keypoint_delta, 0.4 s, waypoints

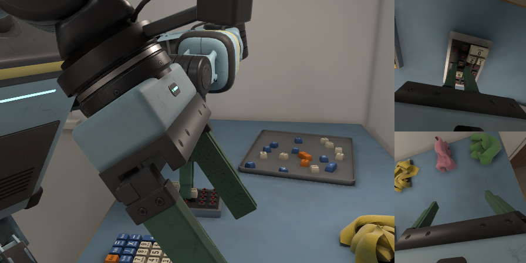R 26 153 261, 56 83 -9, -15 0 -99, 110. L -17 325 728, 0 100 -1, 11 1 99, 17. Base. Camera 363, 0 28 96, 100 -1 0

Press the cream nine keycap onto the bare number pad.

R500500500 L500502500499500494501500506 B500500500
